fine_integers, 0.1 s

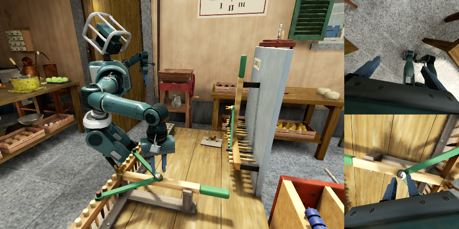R 189 -752 156, 0 0 -100, -100 6 0, 26. L 298 280 278, 0 0 -100, 0 -100 0, 110. Base. Camera 93 -1266 571, 26 89 -37, 96 -28 -1
18949,-75200,15641,21530,-22875,-8,2597,29794,27950,27840,31415,30,-55,11000,0,0,0

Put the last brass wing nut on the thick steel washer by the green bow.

21559,-72949,18086,22509,-21938,131,2447,29798,27958,27835,31413,28,-55,11000,-5,-3,-2
